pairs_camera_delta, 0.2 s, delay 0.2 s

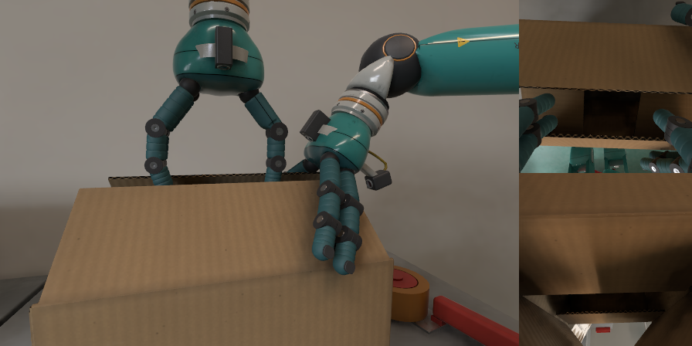R 25 63 290, -57 82 -7, 25 9 -96, 126, tips 0 -102 125, 12 102 129, -12 102 129. L -41 4 266, -1 100 9, 97 -2 24, 96, tips 0 57 146, 12 -57 147, -12 -56 146. Base. Camera 287, 0 -100 -9

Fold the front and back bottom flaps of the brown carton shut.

R: position x=-2 y=+4 z=-1 rotation rx=-1.1 ry=-0.3 rz=+2.7 thumb thumb_x=+0 thumb_y=+0 thumb_z=+0 index index_x=+0 index_y=+2 index_z=-2 middle middle_x=+0 middle_y=+0 middle_z=+0 | L: position x=+3 y=-25 z=-2 rotation rx=+9.8 ry=+7.4 rz=+0.8 grip=+2 thumb thumb_x=+0 thumb_y=+2 thumb_z=+0 index index_x=+0 index_y=+0 index_z=+0 middle middle_x=+0 middle_y=-1 middle_z=+1 | base forward=+0 left=+0 turn_left=+0.0
